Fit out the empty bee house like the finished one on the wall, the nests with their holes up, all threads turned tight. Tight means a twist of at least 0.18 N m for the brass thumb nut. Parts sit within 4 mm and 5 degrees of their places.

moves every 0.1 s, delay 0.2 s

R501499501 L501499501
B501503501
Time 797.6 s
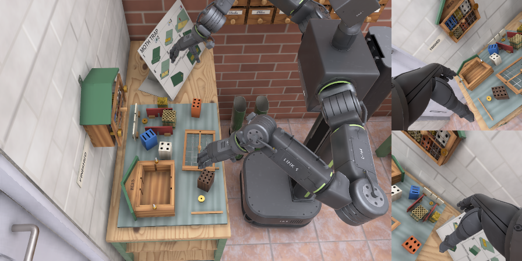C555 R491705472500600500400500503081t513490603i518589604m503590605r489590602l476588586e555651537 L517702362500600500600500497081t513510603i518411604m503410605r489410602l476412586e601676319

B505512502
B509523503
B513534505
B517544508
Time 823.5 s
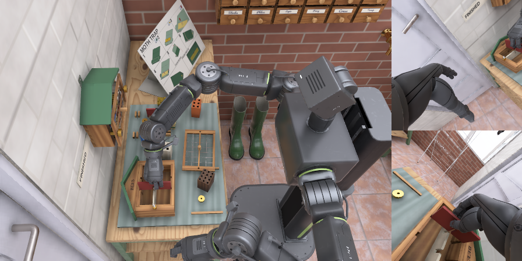C555 R468755367498600494505494400001t512533604i520547605m505547605r492535547l482535542e512706450 L500702297500600500600500504081t513511603i520411604m506410605r492466556l482467550e584688263

hold
hold
R502508501
R502517501
R501526501499500500500
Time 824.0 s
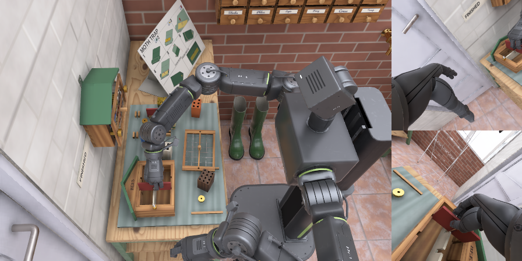C555 R468755367498600494505494400001t512533604i520547605m505547605r492535547l482535542e512707450 L500702297500600500600500504081t513511603i520411604m506410605r492466556l482467550e584688263

R501528501e499515497
R501526501
R501520501t500509497i499496498m500494497r500501500
R501513501t500503499i500499499m500498499
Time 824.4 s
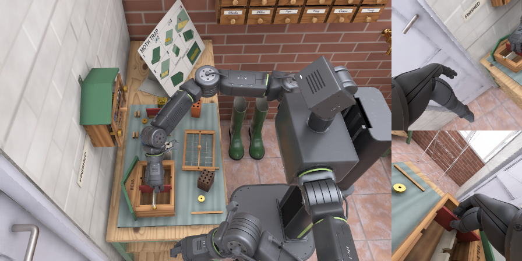C555 R469764367498600493505493400001t512533604i520547605m505547605r492535547l482535542e512712450 L500702297500600500600500504081t513511603i520411604m506410605r492466556l482467550e584688263

Rt500499500i500501500m500501500r500499500
R501502501t500499500i500501500m500501500r500499500
Rt500498500i500502500m500502500
Rt500498500i500503500m500502500
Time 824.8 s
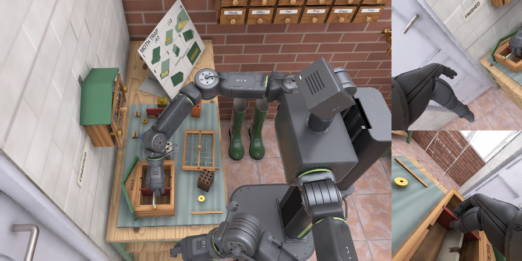C555 R469768367498600493505493400004t512532605i520549605m505548606r492535547l482535542e512713450 L500702297500600500600500504081t513511603i520411604m506410605r492466556l482467550e584688263

Rt500497500i500504500m500504500
Rt500496500i500502501m500503500r500500502l500498502
Rt501497500r500499505l500498504
R501492501r500499504l500499503
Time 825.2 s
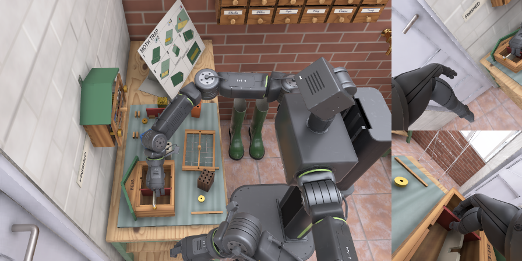C555 R469768367498600493505493400010t512529605i520552605m505551606r492535547l482535542e512714450 L500702297500600500600500504081t513511603i520411604m506410605r492466556l482467550e584688263

R501479501l501500505
R501467505r499501503
R500461512r500500504
R498464526t500497500i500503500m500503500r500500503e504480520
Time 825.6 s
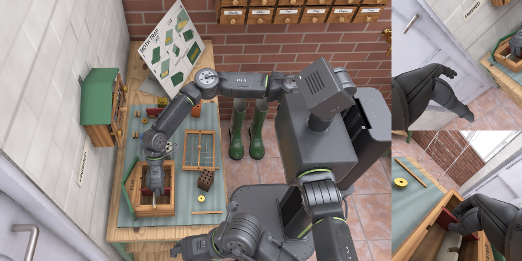C555 R468765367498600493505493400013t513527605i520552606m505553606r492534552l482533548e512711451 L500702297500600500600500504081t513511603i520411604m506410605r492466556l482467550e584688263

R495471543501500502500l500500501
R492481557501500503500
R491490565501500505500
R491495569501500505500e515498545
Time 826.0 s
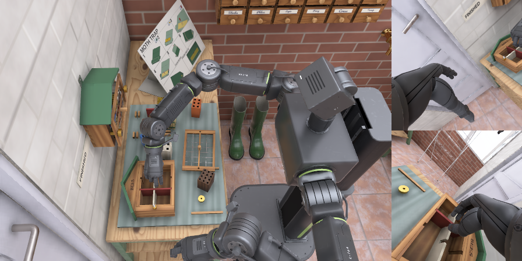C555 R467754376496600493505494400018t512524605i520555606m505555606r492534555l482533550e514705460 L500702297500600500600500504081t513511603i520411604m506410605r492466556l482467550e584688263

R491498569501500505500
R491499569502501505500
R491499569502501505500
R491500570502501506500e519504535
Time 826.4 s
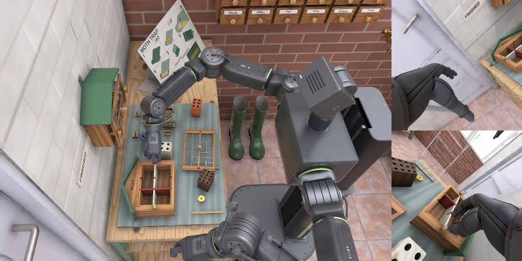C555 R464752398490599494505495400019t512524605i520555606m505555606r492534555l482533550e520705475 L500702297500600500600500504081t513511603i520411604m506410605r492466556l482467550e584688263

R491499570501500506500e520501532
R491500570502500506500
R491500569502501505500
R491501568502501505500
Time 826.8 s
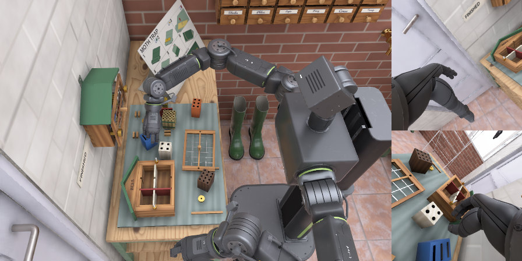C555 R460752421484599496505497400019t512524605i520555606m505555606r492534555l482533550e527706487 L500702297500600500600500504081t513511603i520411604m506410605r492466556l482467550e584688263

R491503569502501506500
R491508568e515506515
R492513566501500505500e509507511
R493519556501500503500
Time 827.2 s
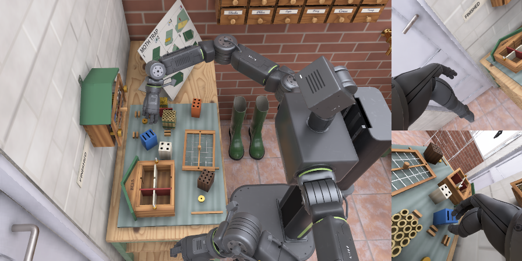C555 R457752441479598497504498400019t512524605i520555606m505555606r492534555l482533550e532708492 L500702297500600500600500504081t513511603i520411604m506410605r492466556l482467550e584688263

R495524541
R497522525
R499514512
hold
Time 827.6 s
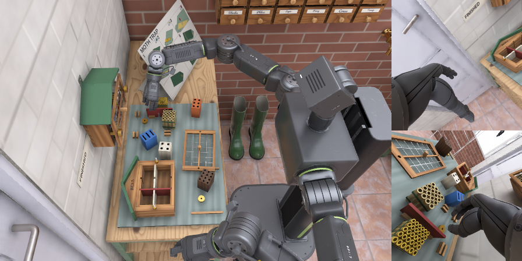C555 R454758460475597498504499400019t512524605i520555606m505555606r492534555l482533550e534711496 L500702297500600500600500504081t513511603i520411604m506410605r492466556l482467550e584688263

R501501501
hold
hold
hold
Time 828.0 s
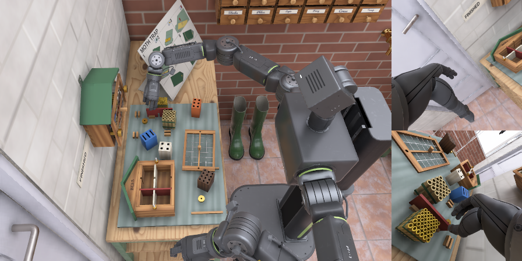C555 R454762464475597499504500400019t512524605i520555606m505555606r492534555l482533550e534713495 L500702297500600500600500504081t513511603i520411604m506410605r492466556l482467550e584688263

hold
R501499499
R501499498
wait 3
R501509500
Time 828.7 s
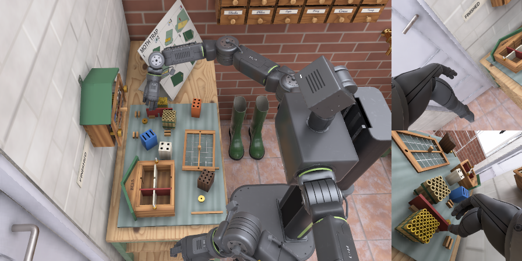C555 R454762463475597499504500400019t512524605i520555606m505555606r492534555l482533550e534713495 L500702297500600500600500504081t513511603i520411604m506410605r492466556l482467550e584688263

R501518501t500504500i500495500m500497500
R501524501t500506500i500493500m500494500
R501524501i500493500
R502517500t500505500i500493500m500494500
Rt500505500i500493500m500494500
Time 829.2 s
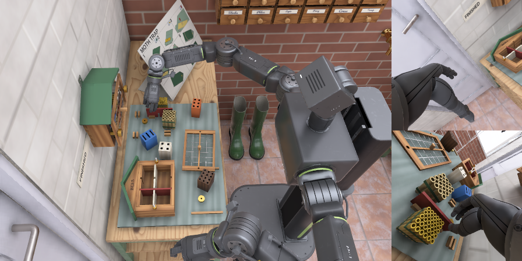C555 R454767463475597499504500400010t512528605i520550606m505551606r492534555l482533550e534716495 L500702297500600500600500504081t513511603i520411604m506410605r492466556l482467550e584688263

R501503500500500501500t500505500i500494499m500494500
Rt500502499m500498499
Rt501508497i499495498m500498498l500500499
Rt502515495i498494498m500497498r500500498l500500498
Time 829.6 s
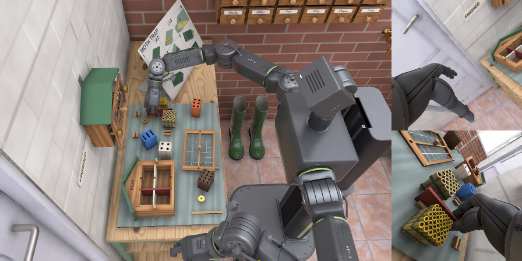C555 R454771463474597499504500400003t512529606i521544606m505545606r492534555l482533550e534717495 L500702297500600500600500504081t513511603i520411604m506410605r492466556l482467550e584688263

Rt502518493i498494497m500495497
Rt502517494r500500498l501500498
R501491500t502515494i498493497r500500498l501500498
R501477500r500500498e500488501
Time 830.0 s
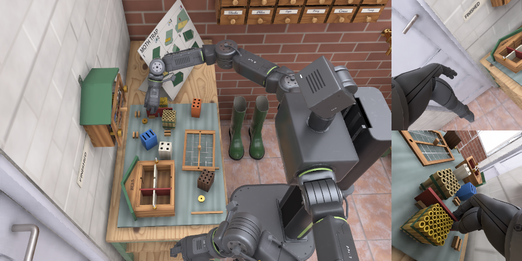C555 R454771463474597499504500400001t512530605i520544606m506545605r492534553l482533548e534717495 L500702297500600500600500504081t513511603i520411604m506410605r492466556l482467550e584688263

R501459498e500479502
R502443495r500500498l500500498
R502434490
R502431484i499496499r500500498l500500498
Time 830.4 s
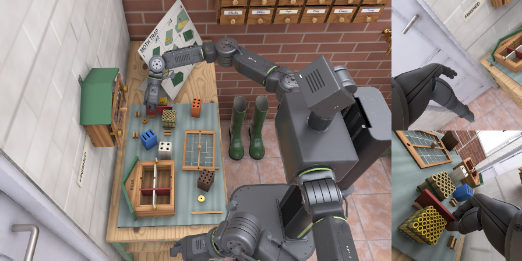C555 R454763463474597499504500400001t512530605i520542606m506545604r492534551l483533546e534711496 L500702297500600500600500504081t513511603i520411604m506410605r492466556l482467550e584688263

R502437472
R503449459t504516495r499501498l500501499
R504466446e489482486
R504481436e487486483
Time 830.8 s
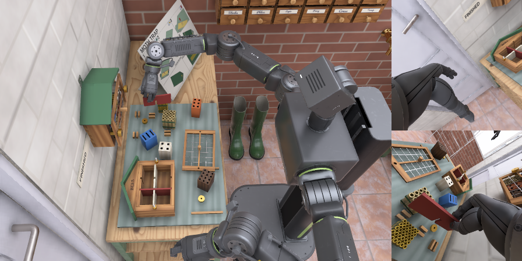C555 R454744458474596499504500400001t511530604i520543606m506545605r492534549l482533544e534705495 L500702297500600500600500504081t513511603i520411604m506410605r492466556l482467550e584688263

R504492431e484489479
R504497429i498494497m499493497r500501499l500501499
R504499428
R505500428
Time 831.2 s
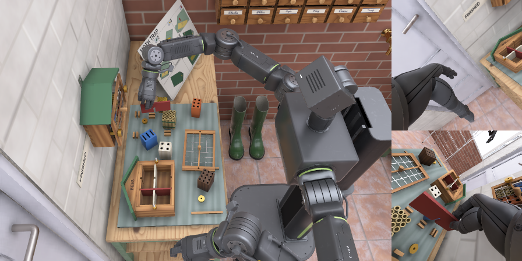C555 R454735439474597499504500400001t512531605i521543606m506546605r491535548l482534544e530700490 L500702297500600500600500504081t513511603i520411604m506410605r492466556l482467550e584688263

R505500428e479493465
R505501428t505516494i498496498m499494497r500501499e479493461
R505504428e480494458
R505509429e481497455
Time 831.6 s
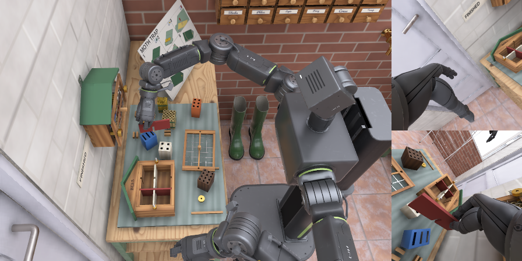C555 R455735412474597499504500400001t511530605i520542606m506545605r491535547l482535543e522697477 L500702297500600500600500504081t513511603i520411604m506410605r492466556l482467550e584688263

R504518433
R504528438
R503536451
R503539468
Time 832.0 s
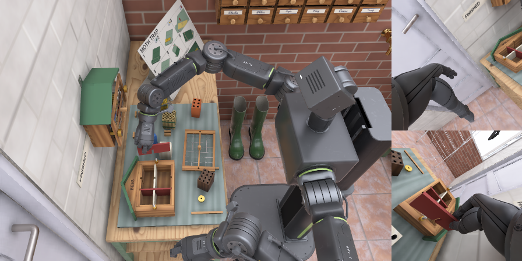C555 R456738391474597499504500400001t512530605i520543606m505545605r492536547l482535543e517697466 L500702297500600500600500504081t513511603i520411604m506410605r492466556l482467550e584688263

R502532484
hold
hold
R501502501
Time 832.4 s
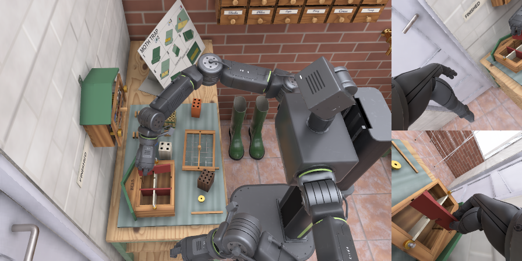C555 R457751377474597499504500400001t512530605i520543606m505545605r492536547l482535543e514703457 L500702297500600500600500504081t513511603i520411604m506410605r492466556l482467550e584688263

hold
hold
hold
hold
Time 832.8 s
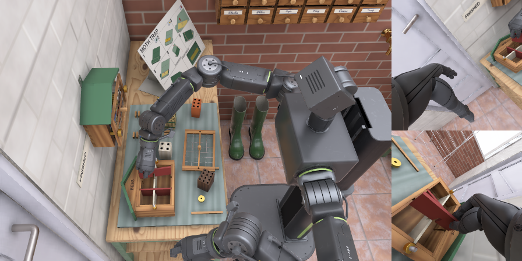C555 R457752377474597499504500400001t512530605i520543606m505545605r492536547l482535543e514703457 L500702297500600500600500504081t513511603i520411604m506410605r492466556l482467550e584688263

R501499502
R501499503
hold
hold
hold
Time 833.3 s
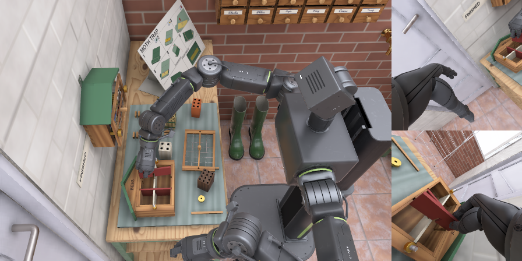C555 R457752378474597499504500400001t512530605i520543606m505545605r492536547l482535543e514703457 L500702297500600500600500504081t513511603i520411604m506410605r492466556l482467550e584688263

hold
R501499501500503499500
R501499500499505499500
R501499500499507498500
R501499500498508498500e500494499
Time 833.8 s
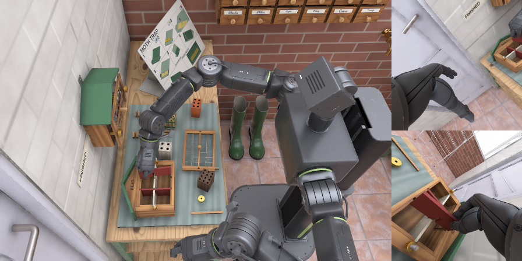C555 R457752378474597499502500400001t512530605i520543606m505545605r492536547l482535543e514703457 L500702297500600500600500504081t513511603i520411604m506410605r492466556l482467550e584688263

R501499500498508498500
R501499500498508498500
R501501501t506517494i500496499
R501503501
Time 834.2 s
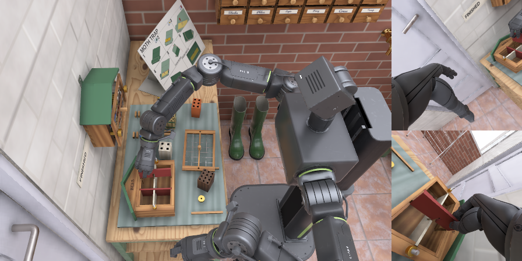C555 R457752377477597499494498400001t512530605i520543606m505545605r492536547l482535543e514701457 L500702297500600500600500504081t513511603i520411604m506410605r492466556l482467550e584688263

R501507501
R502510501t504516494i498494498
R502508501
hold
